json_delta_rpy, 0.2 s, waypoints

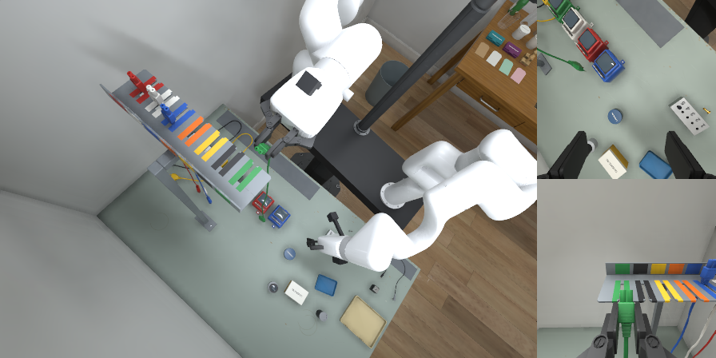R 590 -81 706, 98 7 -16, 7 -100 1, 18. L 514 192 205, 5 -34 -94, -80 55 -24, 89. Camera 760 20 1115, -28 -13 -95, -71 70 11

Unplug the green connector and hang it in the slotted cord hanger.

{"right": {"position": {"x": 1.1, "y": 6.8, "z": 17.6}, "rotation": {"roll": 0.5, "pitch": -4.0, "yaw": 0.7}, "grip": 0.00}}
